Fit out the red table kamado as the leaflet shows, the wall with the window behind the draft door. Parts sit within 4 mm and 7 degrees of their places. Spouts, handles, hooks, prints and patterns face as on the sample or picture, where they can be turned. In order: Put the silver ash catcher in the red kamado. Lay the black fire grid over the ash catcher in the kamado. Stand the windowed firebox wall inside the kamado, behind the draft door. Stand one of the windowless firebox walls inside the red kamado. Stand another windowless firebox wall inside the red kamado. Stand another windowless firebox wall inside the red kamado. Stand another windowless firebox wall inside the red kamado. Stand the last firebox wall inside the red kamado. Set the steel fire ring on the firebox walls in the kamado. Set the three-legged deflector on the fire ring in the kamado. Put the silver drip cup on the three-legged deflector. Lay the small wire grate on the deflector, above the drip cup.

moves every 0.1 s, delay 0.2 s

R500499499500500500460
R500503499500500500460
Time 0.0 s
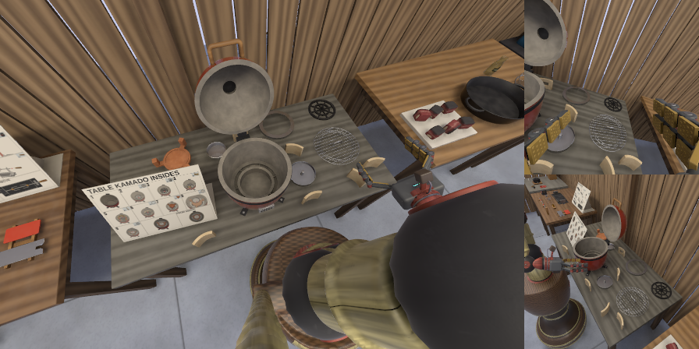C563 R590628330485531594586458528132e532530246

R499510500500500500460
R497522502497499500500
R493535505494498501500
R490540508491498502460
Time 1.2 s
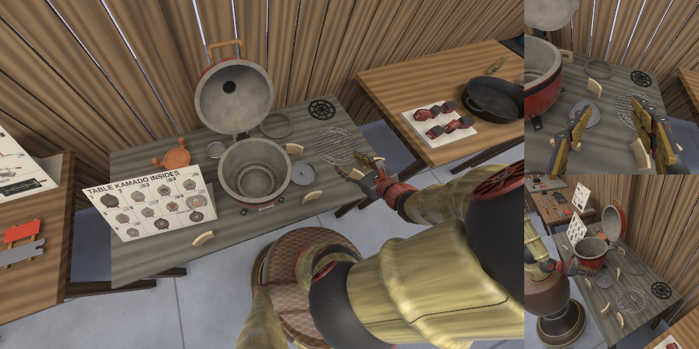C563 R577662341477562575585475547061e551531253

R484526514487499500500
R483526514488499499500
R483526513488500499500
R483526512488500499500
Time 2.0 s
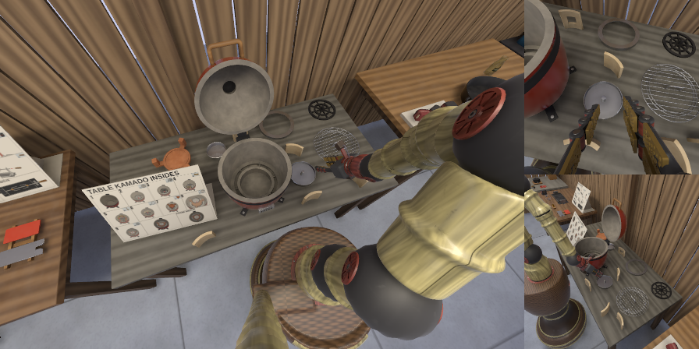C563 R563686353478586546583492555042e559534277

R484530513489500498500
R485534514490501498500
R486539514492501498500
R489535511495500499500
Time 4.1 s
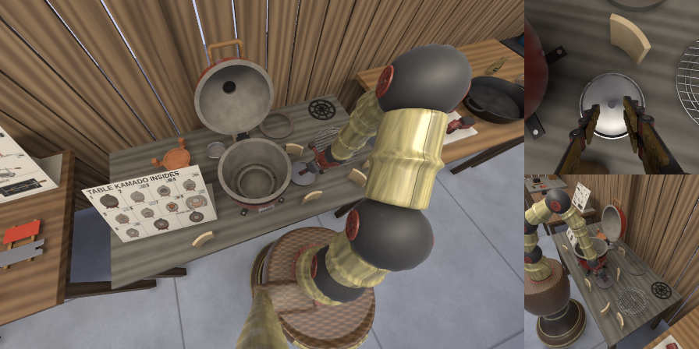C563 R553719363482595527583500555042e559555311

R498517502501501500460
R499507501501500500500
hold
R499501499500500500460
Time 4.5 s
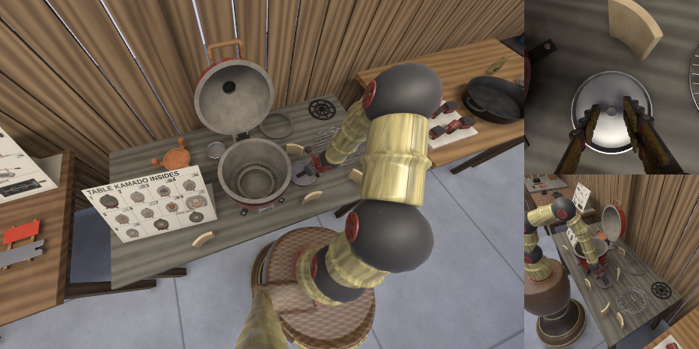C563 R553727364482595528584500554040e559562314

hold
hold
hold
hold
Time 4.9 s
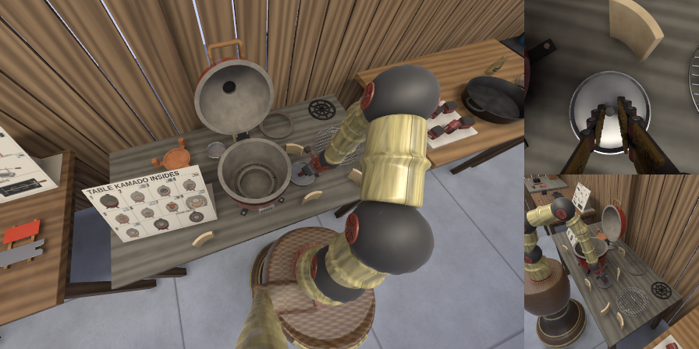C563 R552727364483595527584499555017e559562314

hold
R501489499e499494493
R502477499
R507461498
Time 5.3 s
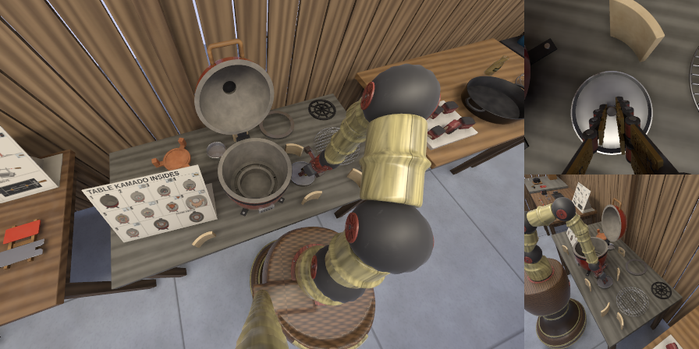C564 R552726364482595527584500554015e558562312

R512451495
R517447494
R519447493
R517447491
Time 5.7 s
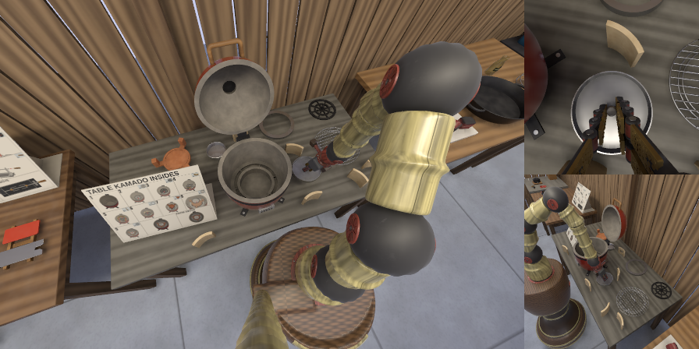C564 R557707362483595528584499554015e560545305

R513447488500499500500
R504447485500498500500
R495447484500496500500
R483449484500494500500
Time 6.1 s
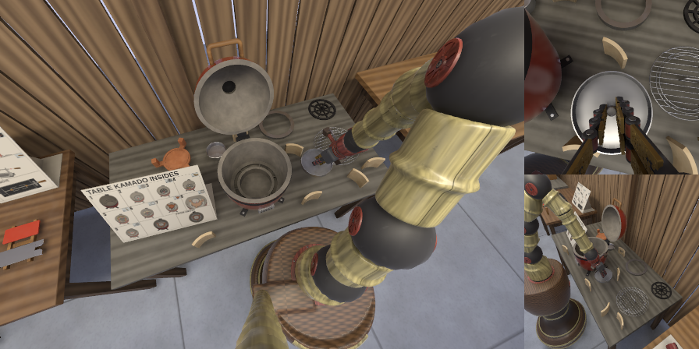C564 R561686358482594527583500556015e558531287

R473453484499493500500
R464459484499492500500
R459464486500491501500
R454470487500490501500
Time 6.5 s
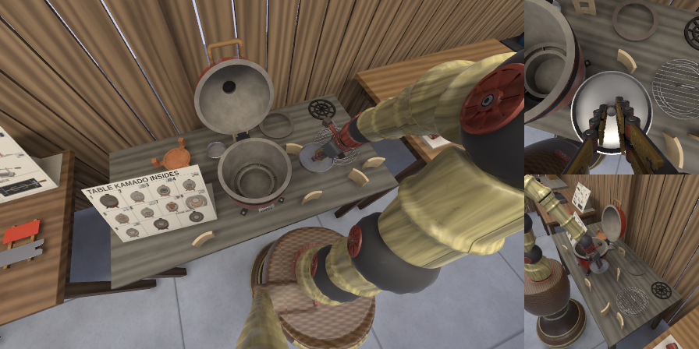C563 R552667352481595525578499563015e550524266

R451475488500491501500
R448482489500491501500e495502480
R446488491500491502500
R445497493500491502500
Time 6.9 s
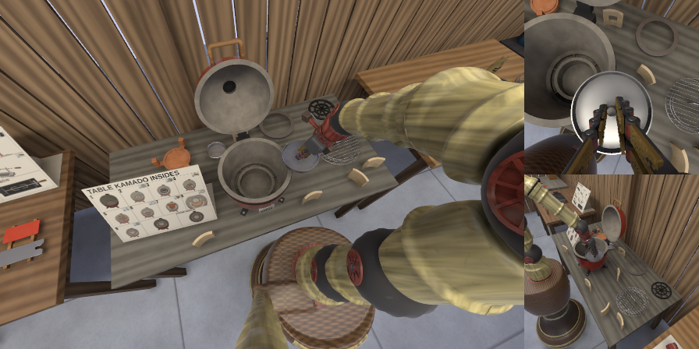C563 R535658348478595523570499571015e547523255

R447505495500491502500
R452515496499491502500
R458522497500492501500
R465530498500492501500
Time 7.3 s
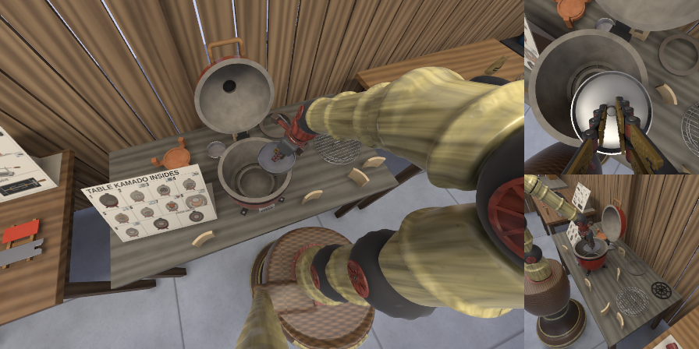C563 R510659346475595519559500581015e545523258

R471538498500492501500
R478545499500492501500
R484549499501493501500
R491550498501495501500
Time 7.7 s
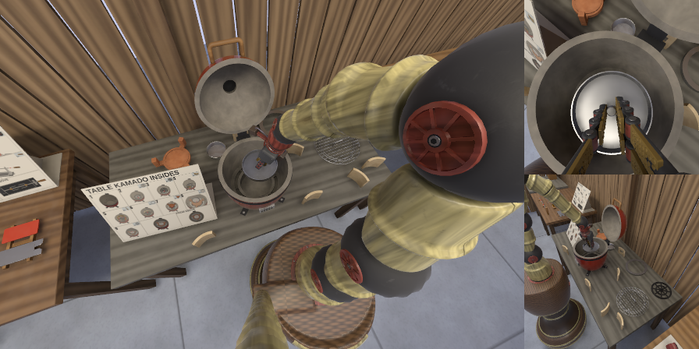C563 R497676345473595516550500587015e537527275

R497547498
R500537498500499500500
R501525498
R501512498
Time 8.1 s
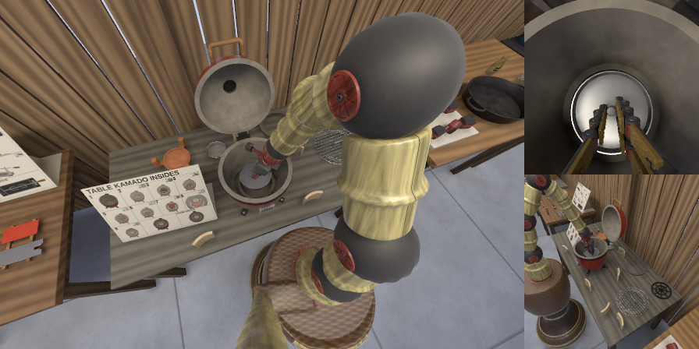C564 R494695345471595514545500589015e531536292

hold
hold
hold
R501499499
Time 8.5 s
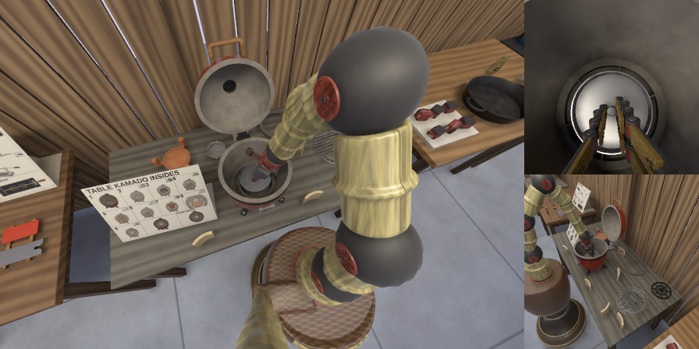C563 R494699345471595515545500589015e530539294

R502504499
R503514497
R503524496
R502532497
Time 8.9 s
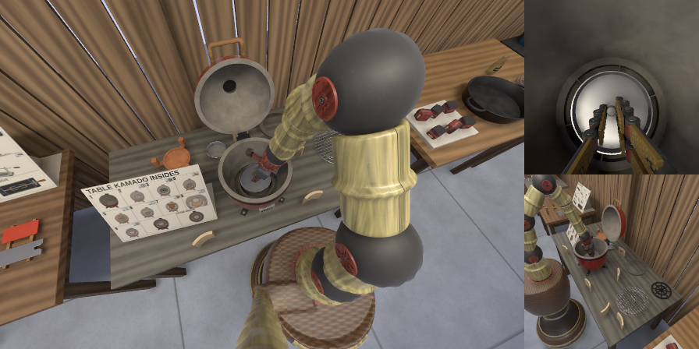C563 R494702345471595514545500589015e529541295

R501531498
R501523499
R501511499
R502503498
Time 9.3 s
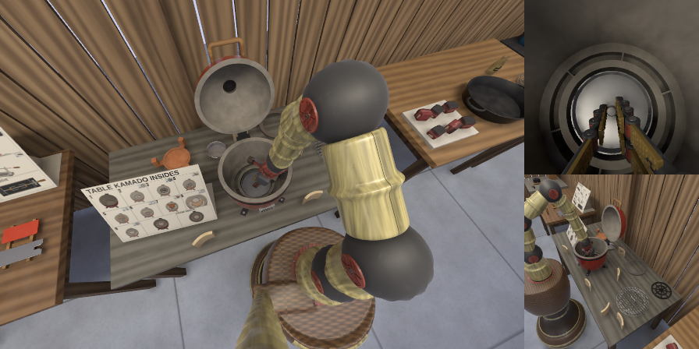C563 R494715344471595514545500589015e528552299

hold
R501500499
hold
R501500499500500500510
R501500499500500500509
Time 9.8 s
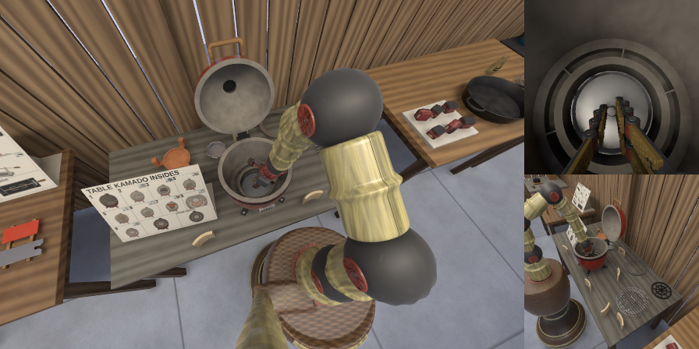C563 R494716345471595515545500589015e528553300

hold
hold
hold
hold
R500500499
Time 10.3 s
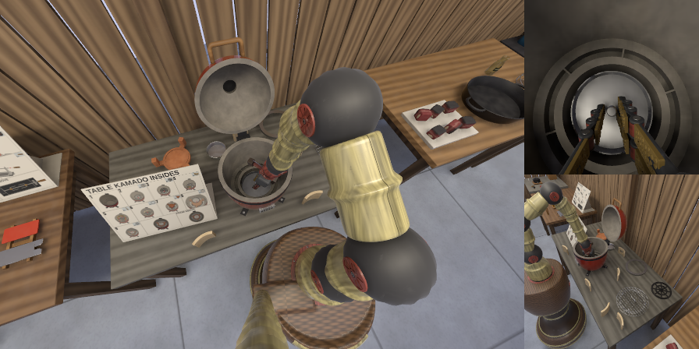C563 R494716345471595515545500589024e528553299

hold
hold
hold
hold
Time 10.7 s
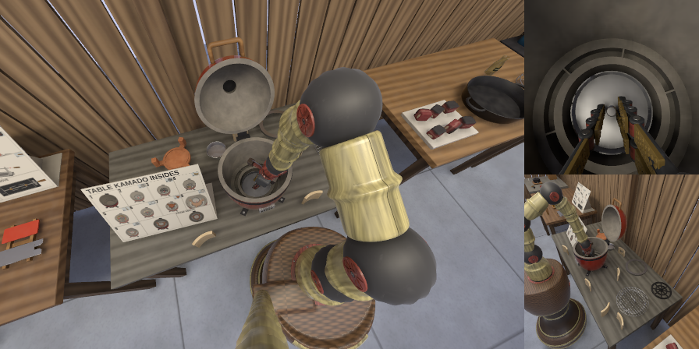C563 R494716345472595515545500589023e527553300

R502490498500500501506
R503478498
R505462498
R506452498
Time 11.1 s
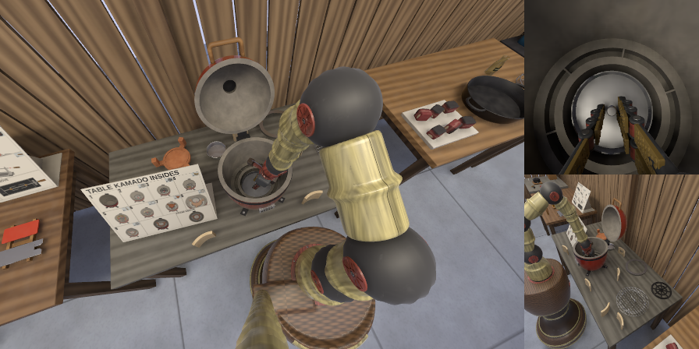C563 R495714344471595515545500589024e529550298

R508447499
R509447501500500500513
R511448505
R513450509500501500500
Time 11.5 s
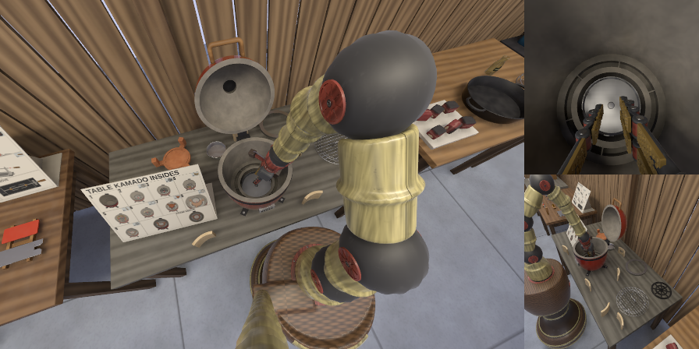C563 R497697344471594515545500589030e532537291

R517454515499503500500
R520459521499503500500
R523467528500504501500
R524475534500505501500
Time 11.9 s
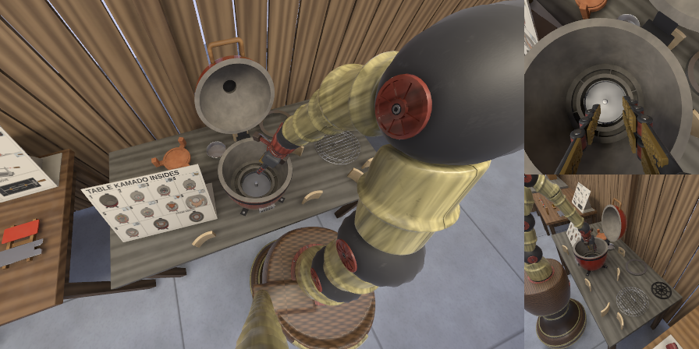C563 R502676348471594516547500588040e539527277

R527485539500507500500
R528492543501508500500
R529500544501508501500
R529505544502508501500
